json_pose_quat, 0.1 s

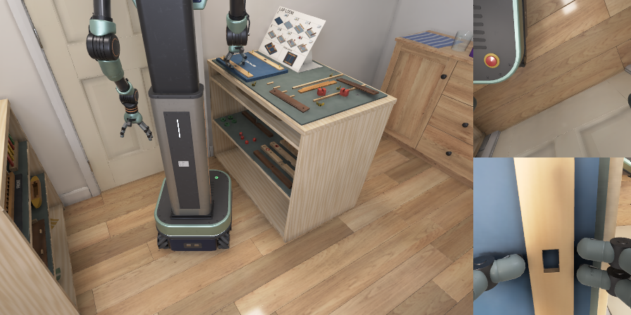R 477 -234 829, -1 3 -100, -49 87 4, 39, tips 0 -29 130, 12 27 131, -12 27 131. L 80 285 608, 0 6 -100, 3 100 6, 126, tips 0 75 145, 12 -74 147, -12 -74 147. Base. Camera -1190 -236 1480, 78 0 -62, 0 -100 0
{"right": {"position": [0.477, -0.234, 0.829], "rotation": [0.003, 0.254, -0.967, -0.017], "gripper": 0.039, "thumb": [0.000, -0.029, 0.130], "index": [0.012, 0.027, 0.131], "middle": [-0.012, 0.027, 0.131]}, "left": {"position": [0.080, 0.285, 0.608], "rotation": [0.003, -0.013, -0.999, -0.030], "gripper": 0.126, "thumb": [0.000, 0.075, 0.145], "index": [0.012, -0.074, 0.147], "middle": [-0.012, -0.074, 0.147]}, "base": [0.000, 0.000, 0.000]}

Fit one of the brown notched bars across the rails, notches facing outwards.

{"right": {"position": [0.477, -0.234, 0.830], "gripper": 0.038, "thumb": [0.000, -0.028, 0.130]}, "left": {"position": [0.080, 0.285, 0.609]}}
